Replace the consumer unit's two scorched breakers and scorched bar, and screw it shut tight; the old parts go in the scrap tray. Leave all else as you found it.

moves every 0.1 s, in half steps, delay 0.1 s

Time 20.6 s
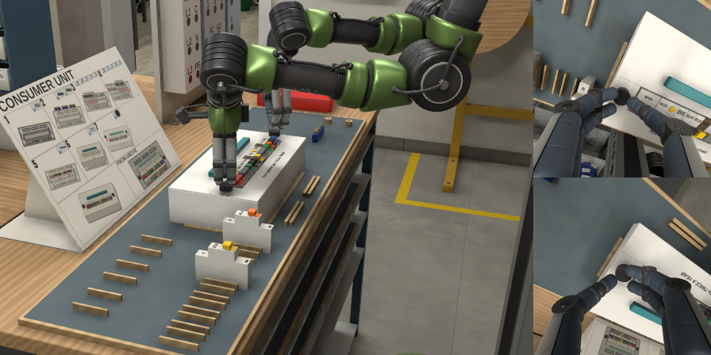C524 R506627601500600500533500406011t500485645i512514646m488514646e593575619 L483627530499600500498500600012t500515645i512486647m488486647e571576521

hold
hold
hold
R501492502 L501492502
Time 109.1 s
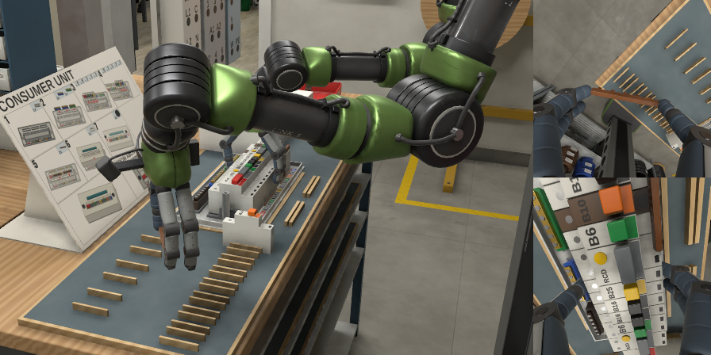C524 R495640566500600499591499458087t500451646i512551647m488560646e595580580 L470611442500600499462501593089t500555646i512454646m488445647e556574457

R504492501t500499500i500489500 L514500540500506500500
R502480501i500502500m500501500 L524504579500512500500
R499462502t500503501i500505500m500503500 L533506613500518500500
R499428504t500501501i500507500m500504500 L543508644500522500500
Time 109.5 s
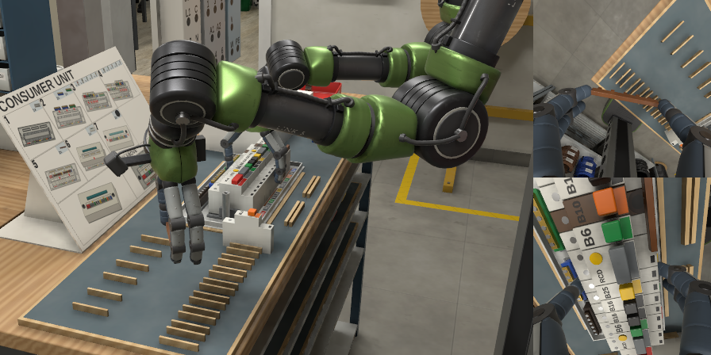C524 R495640566501600499591499458092t500446646i512549647m488561646e595580580 L473611447500600499465501594089t500555646i512454646m488445647e558575459

R504400509500502500500t500499500i500505500m500505500 L548508659500524500500
R518388539500508500500t500491500i500508500m500504500 L552508664502524500500
R536394576500514500500t500491499m500501500 L552510664502526500500
R556428614500524498500m500497500 L550510665502526501500
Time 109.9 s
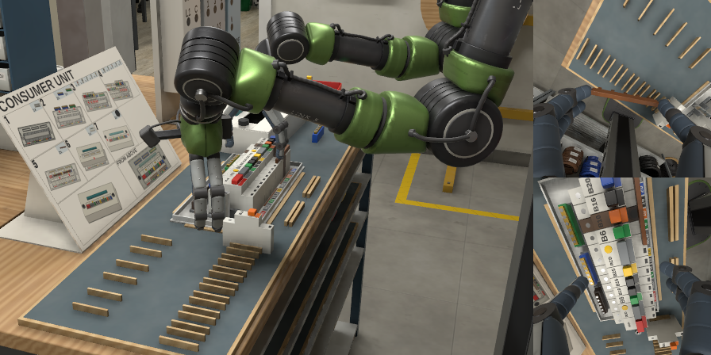C524 R496624568500600499590500457098t500446646i512556647m488566646e595580580 L480612474500600499479501598089t500555646i512454646m488445647e567578468

R566460638500532498500i500502499m500495500 L550510667502526501500
R571484651501538498500 L551510669502526500500
R572492655502542500500t500499500 L550510667502526500500
R572494655502542500500 L550510667504526499500
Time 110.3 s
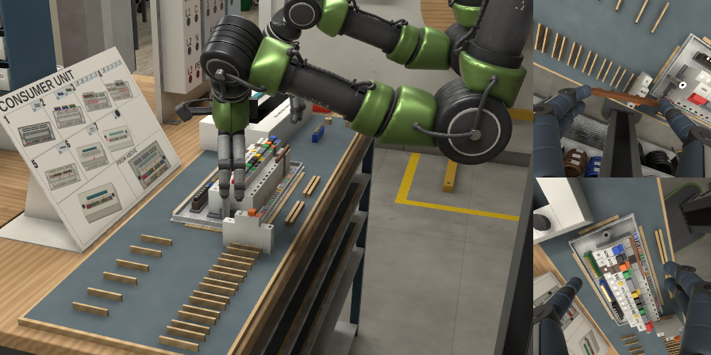C524 R506615590500600498581499442105t500439646i512560647m488562646e604580580 L489614503499600499494501600089t500555646i512454646m488445647e573579473

R574494653504542499500 L550510665504524499500
R570494647504540499500 L548514665504524499500
R565496634504536499500 L547522661502524501500
R551496605502528500500 L543544644502520501500
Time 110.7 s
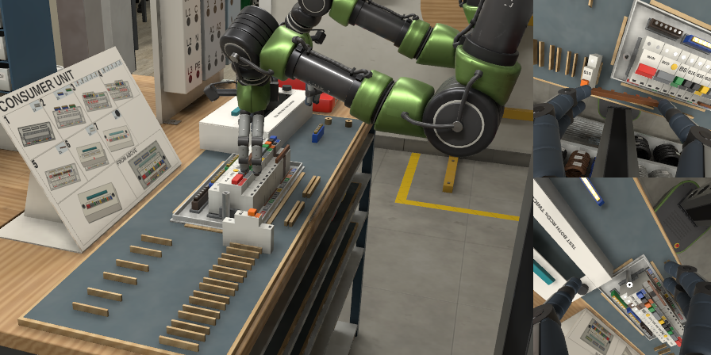C524 R518613617500600499564499423106t500438646i512561646m488561646e608580576 L497616532500600499510501600089t500555646i512454646m488445647e572578478

R534498570502518500500 L536562619502514500500
R520500536502510500500 L523566575
L511556534
L504534507
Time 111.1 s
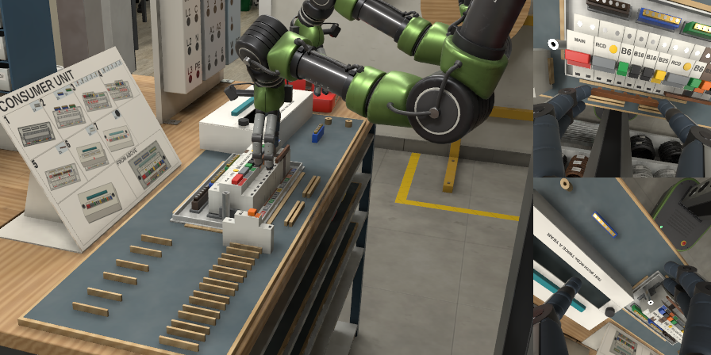C524 R525613632500600499554499416106t500438646i512561646m488561646e606580575 L504626554500600499519501598089t500555646i512454646m488445647e569577485

L501516498
L501504498502500501500
R502498500
hold
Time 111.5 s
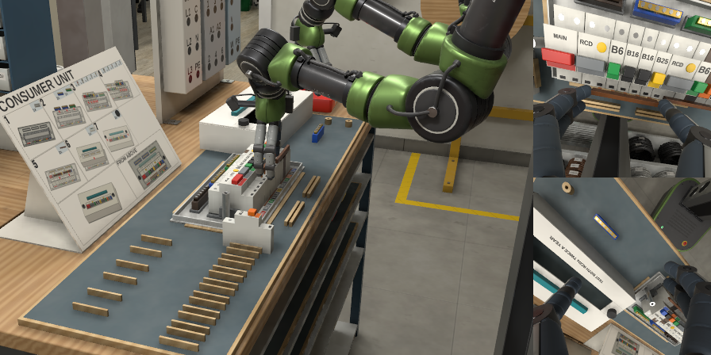C524 R525613632500600499553499415106t500438646i512561646m488561646e606580575 L504630556500600500519500598089t500555646i512454646m488445647e569577486

hold
L501498498
R501498496
hold
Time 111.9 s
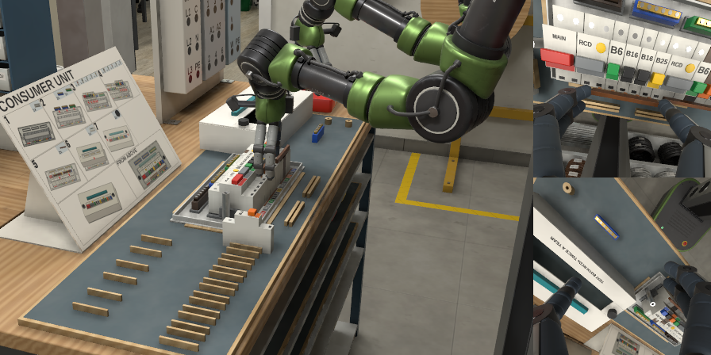C524 R525613633500600499553499415106t500438646i512561646m488561646e606580575 L504630556500600500519500598089t500555646i512454646m488445647e569577485

L501498498
hold
R501500498
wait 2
L501500498
R503498497 L499502494
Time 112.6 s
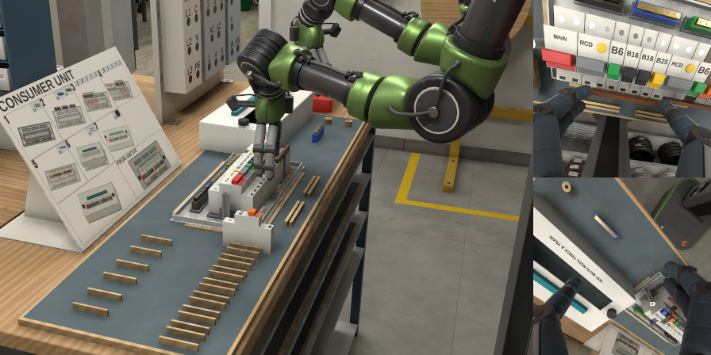C524 R525613632500600499553499415106t500438646i512561646m488561646e606580575 L504630556500600500519500598089t500555646i512454646m488445647e569577485

L498506492
L498508490
L500510492
L500512494
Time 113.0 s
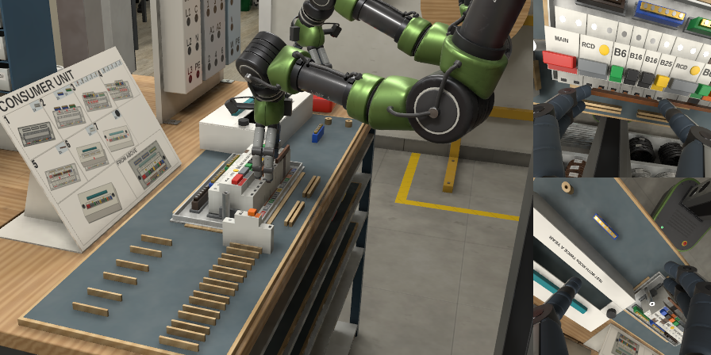C524 R525613632500600499553499415106t500438646i512561646m488561646e606580575 L503632555500600500519500598089t500555646i512454646m488445647e569577485

L501512498
L501512498
L502512500
L503514497
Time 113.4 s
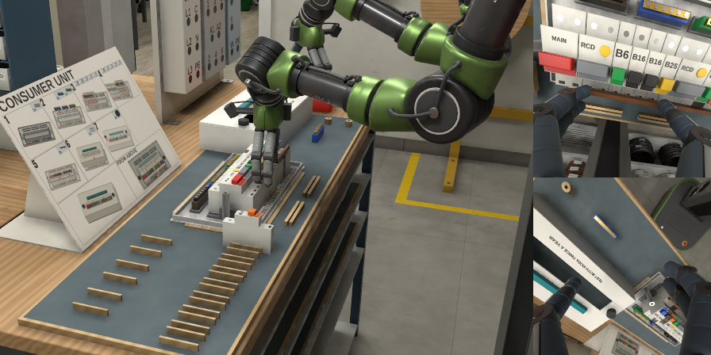C524 R525613632500600499553499415106t500438646i512561646m488561646e606580575 L503634554500600500519500598089t500555646i512454646m488445647e569577485

L502510500
L501506498
hold
L501498498t500497500
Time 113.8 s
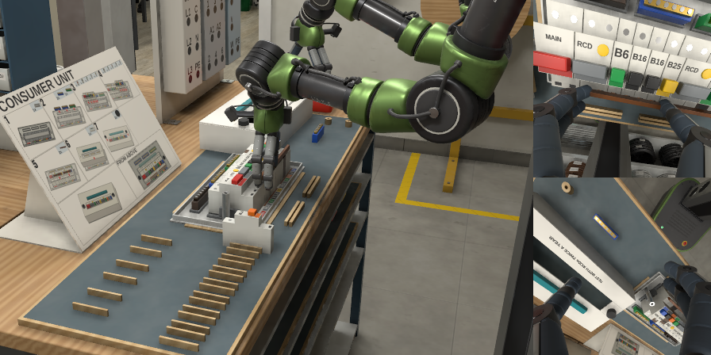C524 R525613632500600499553499415106t500438646i512561646m488561646e606580575 L503635554500600500519500598089t500556645i512455646m488445647e569577485

Lt500498499
hold
Lt500498499
Lt500498499
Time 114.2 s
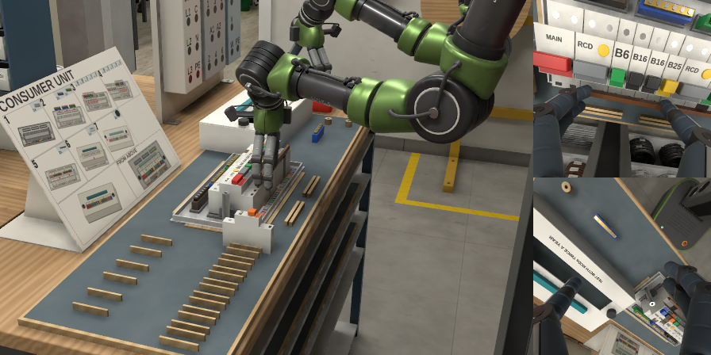C524 R525613632500600499553499415106t500438646i512561646m488561646e606580575 L503635554500600500519500598089t500556644i512455646m488445647e569577485

Lt500499499
Lt500499500i500502500
L501496498t500500501i500499500
L501492498t500501501i500498500m500498500
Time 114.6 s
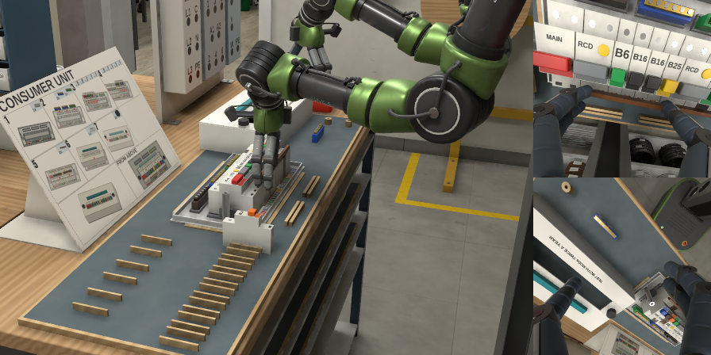C524 R525613632500600499553499415106t500438646i512561646m488561646e606580575 L503635554500600500519500598090t500557643i512455646m488445647e569577485

L501484498t500502501i500497500m500497500
L503470505t500504500i500496500m500495500
L508454516t500502500i500495500m500498500
L517452541t500499500i500491500m500502500
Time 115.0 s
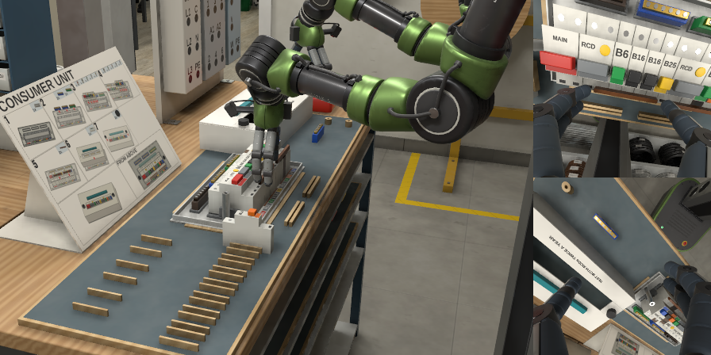C524 R525613632500600499553499415106t500438646i512561646m488561646e606580575 L503632555500600500519500598096t500560644i512452646m488441647e569577485

L526466572t500498501
L532482595t500497501
L536494609i500498500
L534506601500500500500
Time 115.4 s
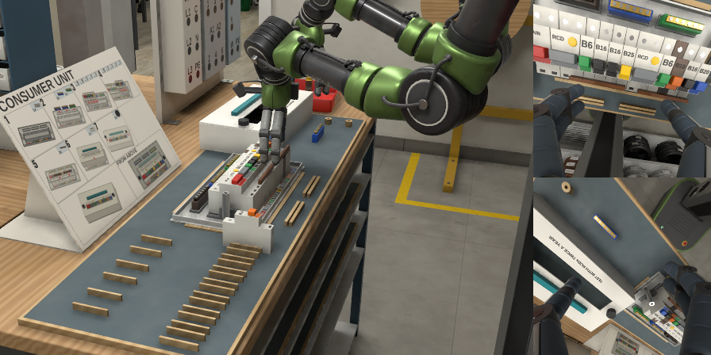C524 R525613632500600499553499415106t500438646i512561646m488561646e606580575 L508626570500600500519500598097t500558645i512444646m488444647e566575492

L529522581
L521534552
L513536526
L506530507
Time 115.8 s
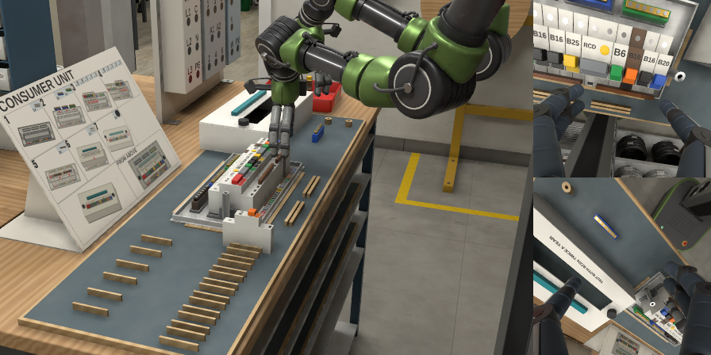C524 R525613632500600499553499415106t500438646i512561646m488561646e606580575 L512631581500600499519501598097t500557645i512444646m488444647e565573498

L502522500
L501516496
L501510496
L501504496
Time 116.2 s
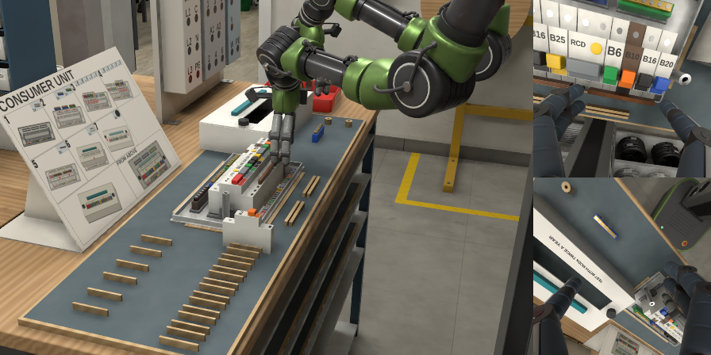C524 R525613632500600499553499415106t500438646i512561646m488561646e606580575 L512635582500600500519500598097t500557645i512444646m488444647e565573499

L501500496
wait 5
L501498496
hold
Li500499501
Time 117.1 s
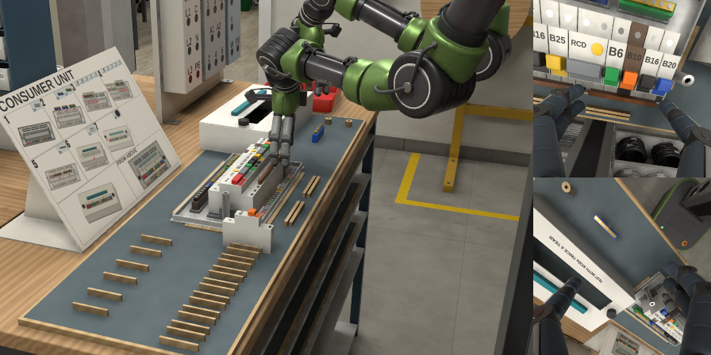C524 R525613632500600499553499415106t500438646i512561646m488561646e606580575 L512635581500600500519500598096t500557645i512444646m488444647e565573498

hold
L501500498
Li500498500
Lt500495500i500501499
Li500516498
hold
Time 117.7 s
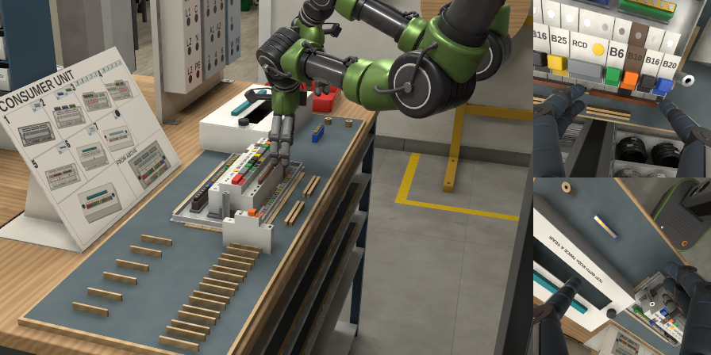C524 R525613632500600499553499415106t500438646i512561646m488561646e606580575 L512635581500600500519500598094t500555645i512445647m488444647e565573498

hold
Lt500497501
Lt500494501i500508500
Lt500491502
Lt500489501
Lt500487501
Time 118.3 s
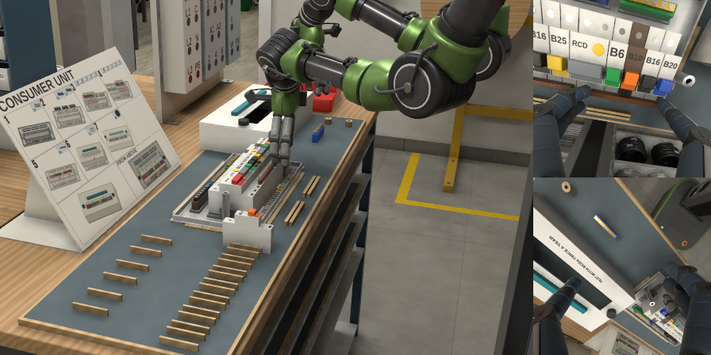C524 R525613632500600499553499415106t500438646i512561646m488561646e606580575 L512635581500600500519500598088t500554646i512454646m488444647e565573498

Lt500487500
hold
hold
hold
L501488498
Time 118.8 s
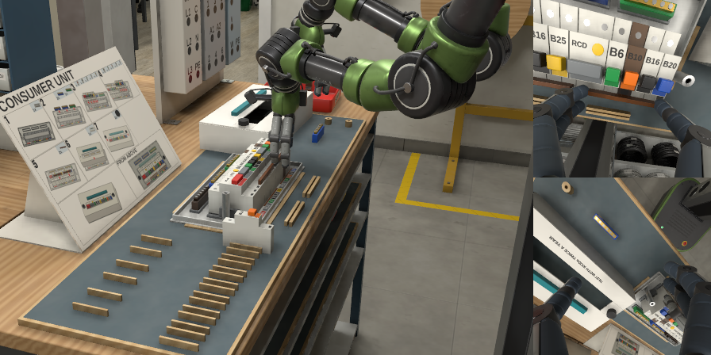C524 R525613632500600499553499415106t500438646i512561646m488561646e606580575 L512635581500600500519500598086t500550646i512451646m488444647e565573498

L501476498
L501452498
R501498496 L500430494
R497500486500496500500 L495402472500498500500
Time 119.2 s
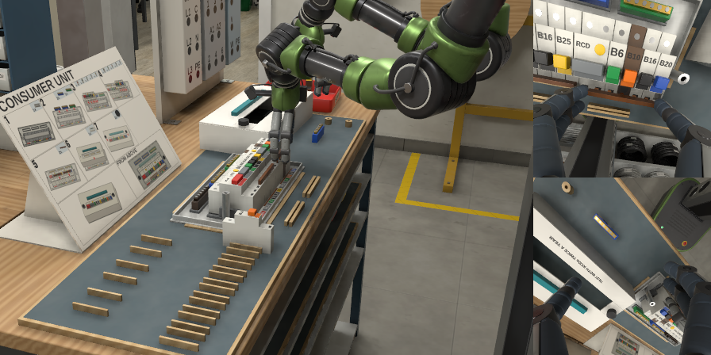C524 R525613632500600499553499415106t500438646i512561646m488561646e606580575 L512632581500600500519500598086t500550646i512450646m488444647e565573498

R488502470500490500500 L486388444500494500500
R475508440500480500500 L474412399500486500500
R461512413500472500500 L463448363498480500500
R449516387500462500500 L457478338498476499500
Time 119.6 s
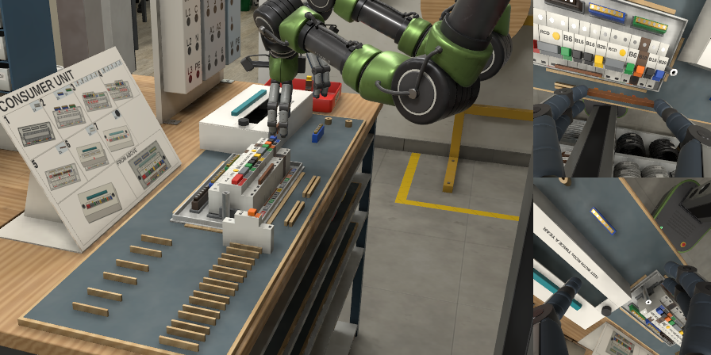C524 R523614628500600499557499418106t500438646i512561646m488561646e607580575 L509615573499600501516499599086t500549646i512450646m488444647e566574494

R441518373500458500500 L455490330498474499500
R435520364500454500500 L455496330500474498500
R435518364498454500500 L455498332498474500500
R439518373498456500500 L453498332498474500500
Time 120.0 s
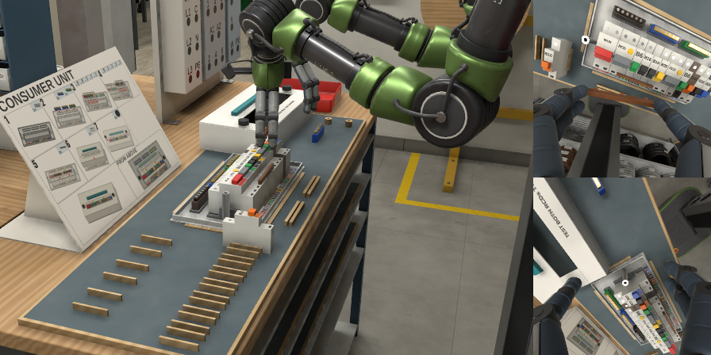C524 R513617607501600500575499434106t500438646i512561646m488561646e608580578 L501612545500600501501499600086t500549646i512450646m488444647e571578482

R447516388498460500500 L453498332498474500500
R460512415499470502500 L455498330498474500500
R473508441499480502500 L455498330498474500500
R486502469 L455496330498474500500
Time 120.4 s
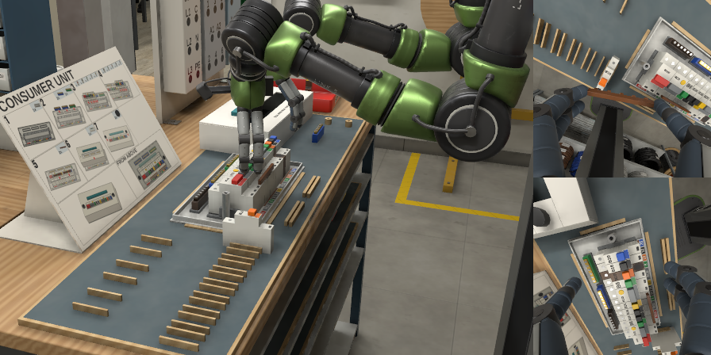C524 R502621586501600501590499456106t500438646i512561646m488561646e602580581 L492611512500600501483499599086t500549646i512450646m488444647e575579473

R497500486498496500500 L455496332498476500500
L457496340498476500500
L459496354498478500500
L469498386498482499500
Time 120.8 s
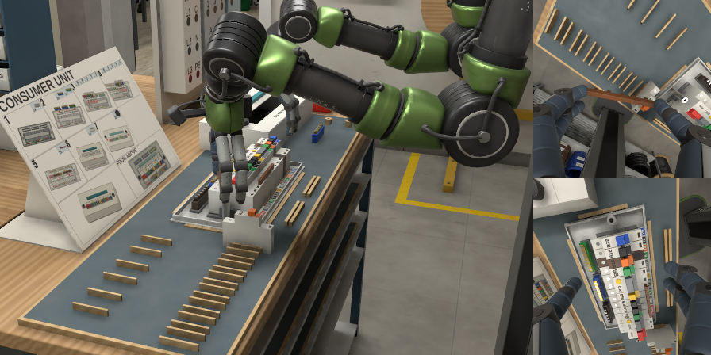C524 R501621583501600500591499459106t500438646i512561646m488561646e601580581 L485611487500600501471499596086t500549646i512450646m488444647e573579470

L478498421498488500500
L492500459
L498498482
hold
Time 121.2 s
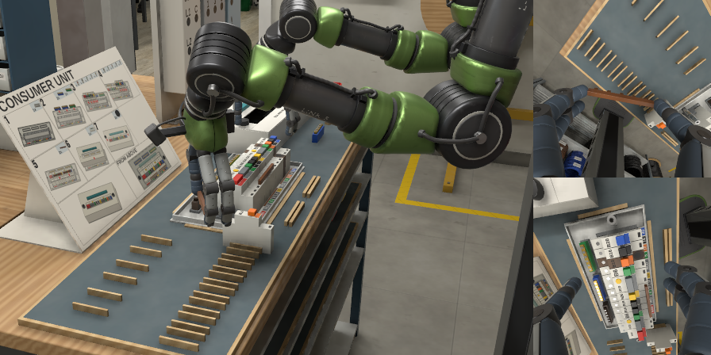C524 R501621583501600500591499458106t500438646i512561646m488561646e601580581 L480610470500600501463499593086t500549646i512450646m488444647e569578467

hold
hold
hold
hold
L500500502
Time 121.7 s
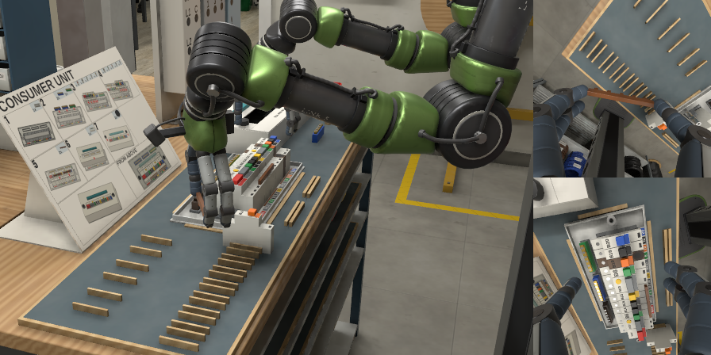C524 R501621583501600500591499458106t500438646i512561646m488561646e601580581 L480610470500600500462500593086t500549646i512450646m488444647e569578467

hold
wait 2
R502508501494500501500
R501522504487500505500
R502546508473500509500
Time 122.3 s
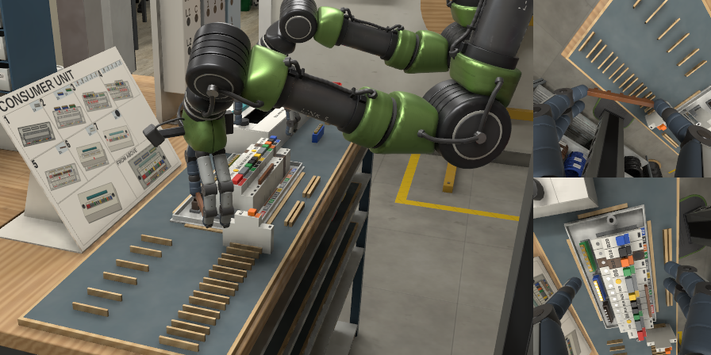C524 R501621583501600499591499458106t500438646i512561646m488561646e602580581 L480611470500600500462500593086t500549646i512450646m488444647e569578467

R504568509466500511500
R504578507471500509500
R503576505483500506500
R502560501
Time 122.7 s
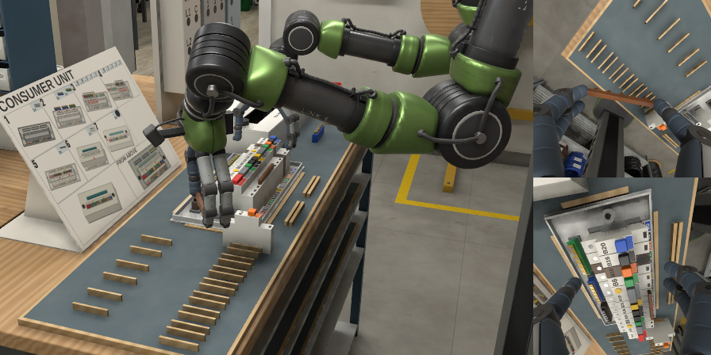C524 R501631584496598482591497459106t500438646i512561646m488561646e605580580 L480611470500600500462500593086t500549646i512450646m488444647e569578467

R502540500
R502520500
hold
hold
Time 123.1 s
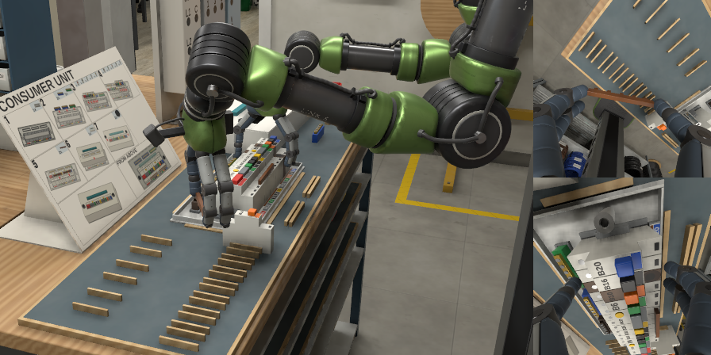C524 R501640584495598479591496459106t500438646i512561646m488561646e606580579 L480611470500600500462500593086t500549646i512450646m488444647e569578467

hold
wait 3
R500500502
hold
L502498501
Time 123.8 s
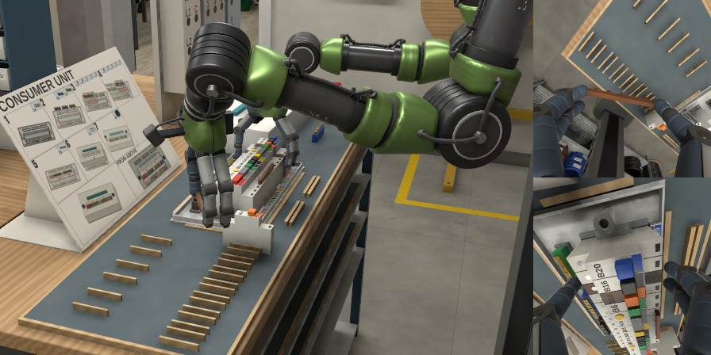C524 R501640584495598480591497459106t500438646i512561646m488561646e606580579 L480611470500600500462500593086t500549646i512450646m488444647e569578467

hold
hold
Rt500514500i500480500
Ri500471500
Ri500473500
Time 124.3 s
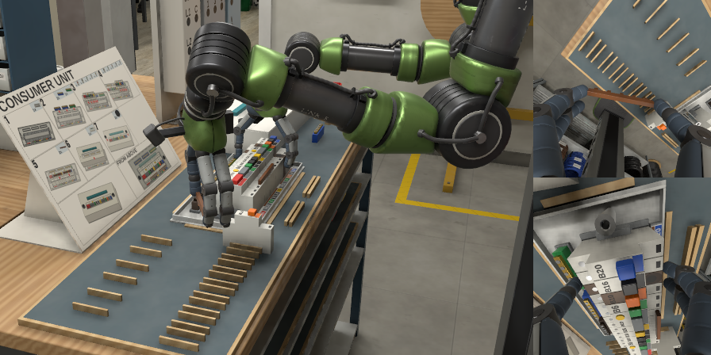C524 R501640584495598480591497459096t500444646i512553647m488561646e606580579 L480611470500600500462500593086t500549646i512450646m488444647e569578467

Ri500470498
Rt500508499i500468496
Rt500512499
Rt500517499
